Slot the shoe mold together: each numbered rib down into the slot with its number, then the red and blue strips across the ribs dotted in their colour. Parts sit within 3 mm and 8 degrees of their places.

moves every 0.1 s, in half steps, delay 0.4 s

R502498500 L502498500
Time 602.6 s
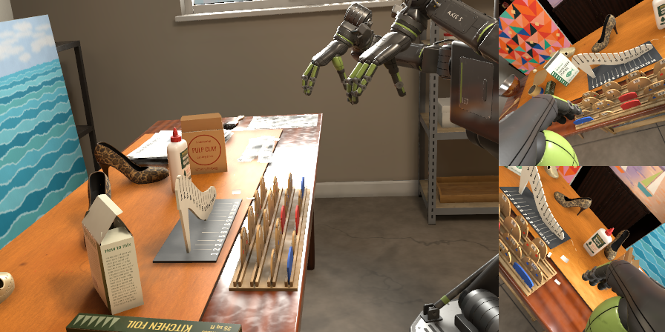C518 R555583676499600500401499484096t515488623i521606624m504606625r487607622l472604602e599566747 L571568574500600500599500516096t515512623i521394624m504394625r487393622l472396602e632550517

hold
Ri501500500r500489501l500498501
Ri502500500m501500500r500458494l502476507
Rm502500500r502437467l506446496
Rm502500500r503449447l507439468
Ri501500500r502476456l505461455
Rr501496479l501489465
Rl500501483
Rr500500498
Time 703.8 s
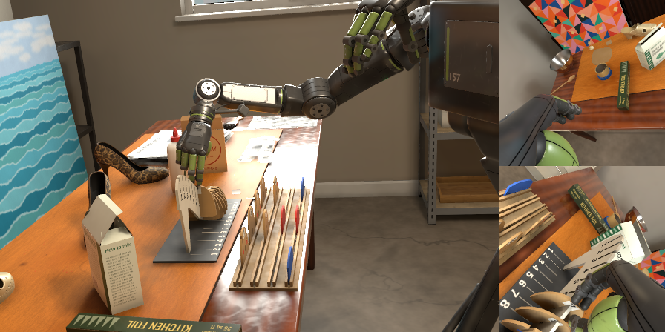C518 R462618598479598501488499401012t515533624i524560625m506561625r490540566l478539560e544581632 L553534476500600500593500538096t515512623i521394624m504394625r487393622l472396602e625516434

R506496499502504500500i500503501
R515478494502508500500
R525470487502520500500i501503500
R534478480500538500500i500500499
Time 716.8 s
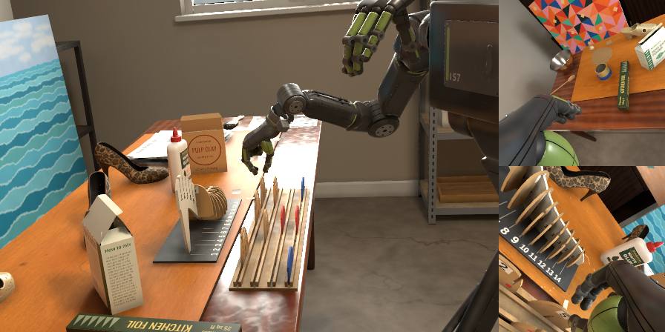C518 R502627635505598521401502514012t515533624i523560626m506560625r490540566l478539559e589603652 L552534476500600500593500538096t515512623i521394624m504394625r487393622l472396602e625516434

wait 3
R504510501
R506524501500500498500
R506534501
R504534499t500504500i500494499m500495500
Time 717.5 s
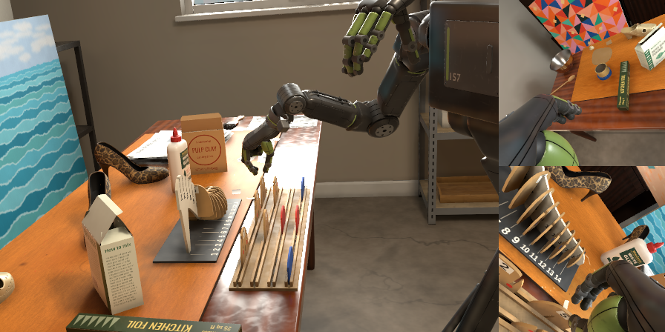C518 R502627634505598521401502514012t515533624i523560626m506560625r490540566l478539559e589603652 L552534476500600500593500537096t515512623i521394624m504394625r487393622l472396602e625516434

R502522500
Rt500504500i500494500m500495500
Rt500504500i500496500m500495500
Rt500504500i500496500m500495500
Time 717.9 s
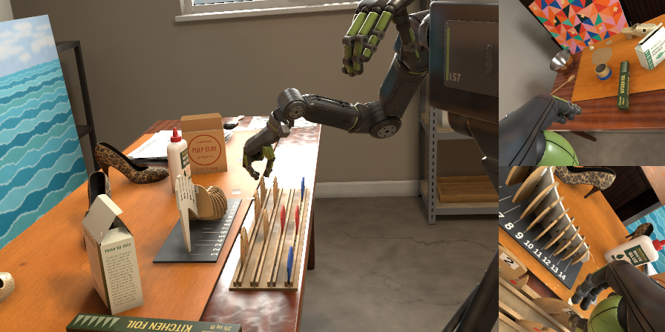C518 R502631635506598521401503513012t515533624i523560626m506560625r490540566l478539559e591604652 L552534476500600500593500538096t515512623i521394624m504394625r487393622l472396602e625516434

Rt500501499i500499499m500499499
Rt501506498i499498499m499499499r500500499l501500499
Rt501511496i499496498m499497497r500500497l501500497
R502492500t501511496i499495498
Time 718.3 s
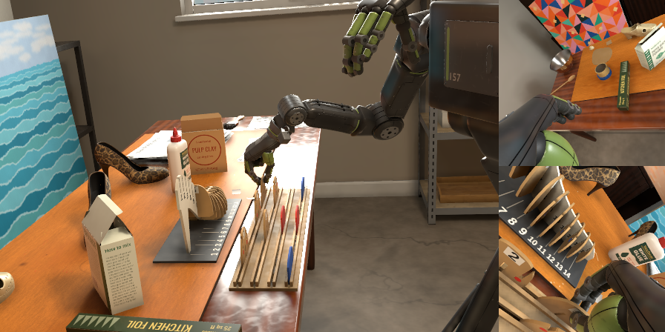C518 R502634634506598521401503513002t515537624i524554626m507554625r490540566l478539559e592604651 L552534476500600500593500538096t515512623i521394624m504394625r487393622l472396602e625516434

R502468498500494502500i499494498m500495498r500500497l501500497
R497442494498484502500r500500497l501500498
R485426478498466502500l500500498
R469422460498452502500r500500497l500500498
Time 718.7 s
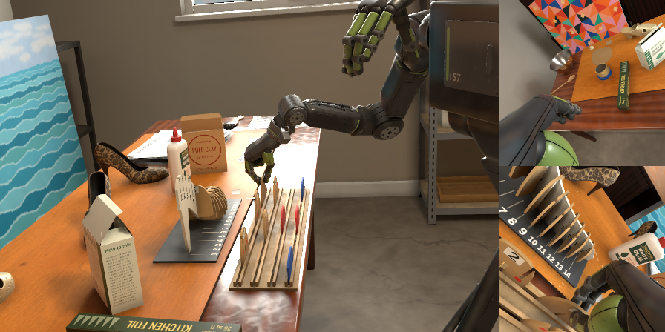C518 R502634634506598521401503513001t515538624i524554625m506554625r490540565l479539558e592604651 L552534476500600500593500538096t515512623i521394624m504394625r487393622l472396602e625516434

R457428445498446502500
R452440438496444502500r500501497l500501498
R449446432496444502500
R447448432497444504500
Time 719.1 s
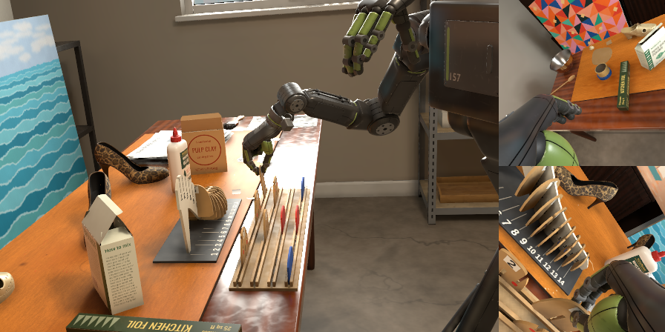C518 R501624632502598521400502500000t515539624i524553625m506553625r490540561l479539555e589601655 L553534476500600500593500538096t515512623i521394624m504394625r487393622l472396602e625516434

R447448432497444504500r499501498l500501499
R447450432495444505500
R447450432495444505500e426472455
R447450432496444502500r500502499l500501499e424470443
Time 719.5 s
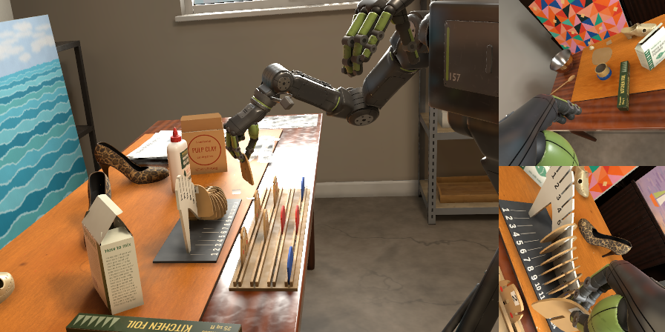C518 R490611619493598518408500460000t515539624i524553625m506553625r491540558l479540553e575593656 L552535476500600500593500538096t515512623i521394624m504394625r487393622l472396602e625516434

R445448432497444504500e421462435
R445450432497444504500
R447456432497446504500
R450462436497450504500
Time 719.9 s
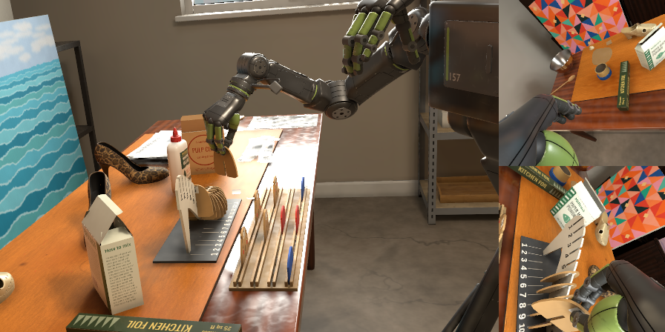C518 R478601604484598511433497426000t515539624i524553625m506553625r490541556l478541552e559586650 L552534476500600500593500538096t515512623i521394624m504394625r487393622l472396602e625516434

R466490456497464504500
R485516476498480502500
R495520493500492502500
hold
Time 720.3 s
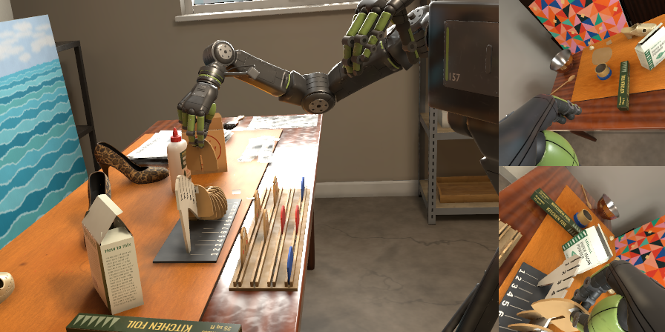C518 R465591589480598501469494405000t515539624i524553625m506553625r490543556l478542551e543577635 L552535476500600500593500538096t515512623i521394624m504394625r487393622l472396602e625516434

hold
hold
R504504499498500502500
R504512499496500502500
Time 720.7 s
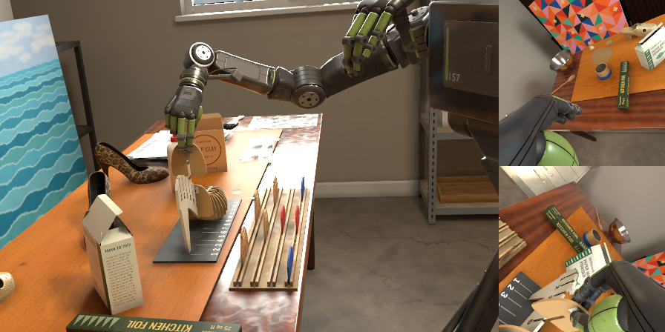C518 R460592582479598496487493401000t515539624i524553625m506553625r490543556l478542551e537572627 L552535476500600500593500538096t515512623i521394624m504394625r487393622l472396602e625516434

R504522499
R502528500
R502530500
R502532502
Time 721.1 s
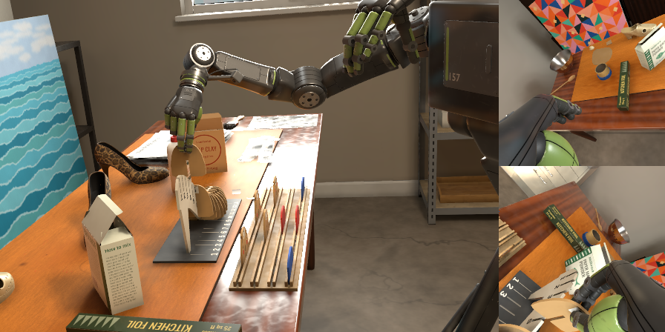C518 R460592582478597495487492401000t515539624i524553625m506553625r490543556l478542551e538572627 L553534476500600500593500538096t515512623i521394624m504394625r487393622l472396602e625516434

R504534501
R502534500
R502530500
R502524502
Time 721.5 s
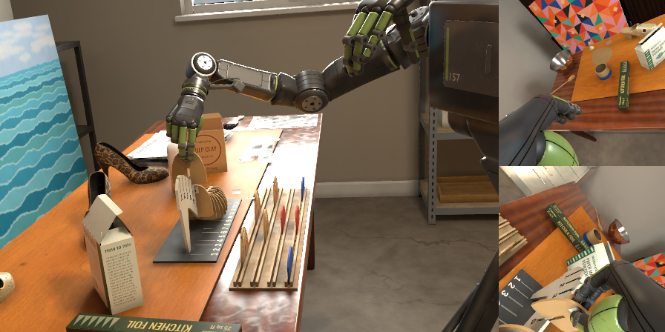C518 R460598582477597494487491401000t515539623i524553625m506553625r490543556l478542551e539575627 L553534476500600500593500538096t515512623i521394624m504394625r487393622l472396602e625516434

R502520502
R502518500
hold
hold
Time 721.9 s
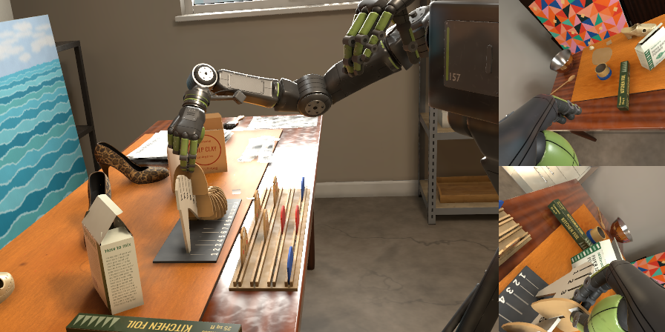C518 R460605582477597494487491401000t515539623i524553625m506553625r490543556l478542551e540578627 L553534476500600500593500538096t515512623i521394624m504394625r487393622l472396602e625516434

hold
R504500501t501507498i499496498
Rt500502499i500499499m500499499
Rt500499500i500501500m500501500
